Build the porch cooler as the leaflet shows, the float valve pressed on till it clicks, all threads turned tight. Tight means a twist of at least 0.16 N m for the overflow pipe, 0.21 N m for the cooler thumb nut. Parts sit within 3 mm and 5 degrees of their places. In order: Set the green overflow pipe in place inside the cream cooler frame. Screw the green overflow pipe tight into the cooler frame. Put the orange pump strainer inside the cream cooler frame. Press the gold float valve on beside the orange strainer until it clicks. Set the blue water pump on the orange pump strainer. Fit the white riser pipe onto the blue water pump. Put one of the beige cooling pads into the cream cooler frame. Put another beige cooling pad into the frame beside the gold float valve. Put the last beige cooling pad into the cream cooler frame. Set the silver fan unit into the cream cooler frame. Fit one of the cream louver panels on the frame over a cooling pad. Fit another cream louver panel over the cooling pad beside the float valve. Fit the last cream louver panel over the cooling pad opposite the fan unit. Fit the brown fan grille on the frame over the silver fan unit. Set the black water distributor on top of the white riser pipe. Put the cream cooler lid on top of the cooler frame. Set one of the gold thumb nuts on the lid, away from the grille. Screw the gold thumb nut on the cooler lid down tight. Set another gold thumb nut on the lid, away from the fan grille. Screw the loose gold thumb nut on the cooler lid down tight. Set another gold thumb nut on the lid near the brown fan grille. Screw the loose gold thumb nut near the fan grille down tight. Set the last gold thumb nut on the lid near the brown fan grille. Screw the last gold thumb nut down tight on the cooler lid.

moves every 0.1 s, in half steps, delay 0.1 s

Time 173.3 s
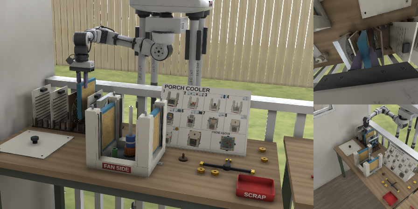C517 R413609672500600500404500527022e423558762

R503364497500504500500
R511372490500508500500
R530396476502522501500
R548422460502536501500
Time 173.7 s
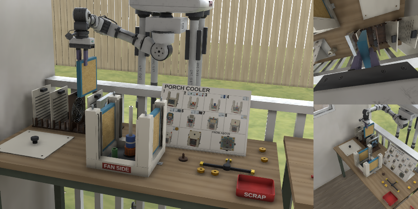C517 R414584671501600500405501530022e426544759

R570446441500552500500e505472441
R582460429500564500500e501482428
R589468424500570500500e505482421
R592466423500572500500e512476415
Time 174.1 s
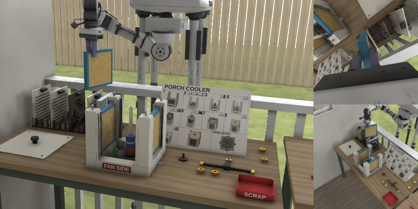C517 R430571658500600501424500565022e428536748

R594468422500572500500e522468418
R594466422500574500500e526470413
R593466423500574500500e529476410
R591466424498572499500e531486406
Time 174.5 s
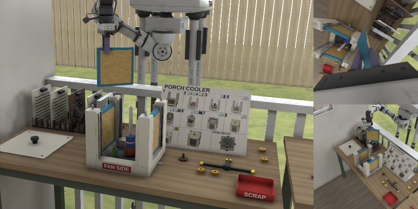C517 R446565644500600501459499591022e432530730

R585470428500566500500e535490413
R576476438500560500500e538488420
R563492447500550500500e527504435
R549510458498540499500e516514450
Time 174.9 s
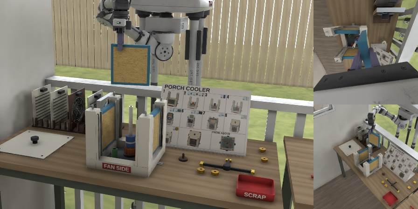C517 R466558628500600501510499599022e439527712

R532538473498526499500
R518554484500516500500
R508546493
R503528497
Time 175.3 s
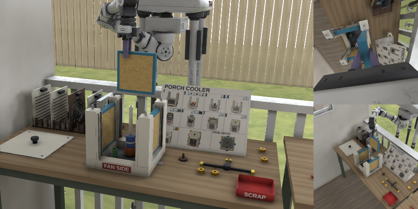C517 R472566623500600501527500596022e440530705

R499514502
R499508502
hold
hold
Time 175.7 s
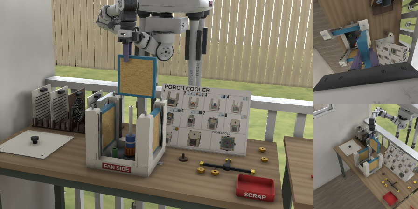C517 R472569623500600500527500596022e440532705

hold
R500504500
R500508500
R500512500
R500512500
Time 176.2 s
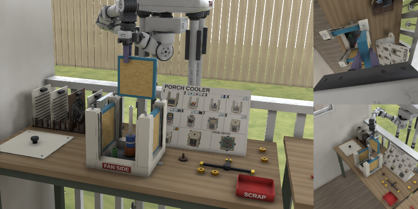C517 R472570623500600500527500596022e439532705

R500512500
R500512500
hold
hold
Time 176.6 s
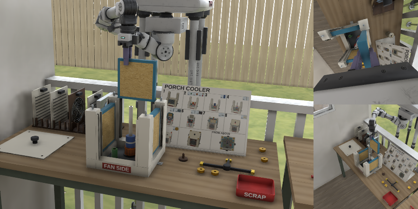C517 R472573623500600500527500596022e439533705

hold
R500512500
R500526500
R500540500
R500550500
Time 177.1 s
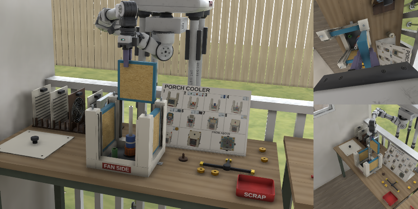C517 R472576623500600500527500596022e438535705

R500570500
R500588500
R500598500e478552499
R499600502e481552498
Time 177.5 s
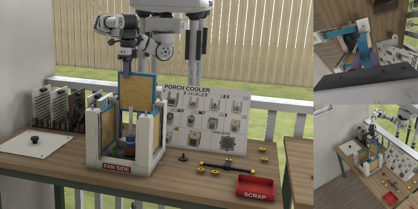C517 R472587623500600500527500596022e435540705

R499600502
R499598502
R502588501
R502574501
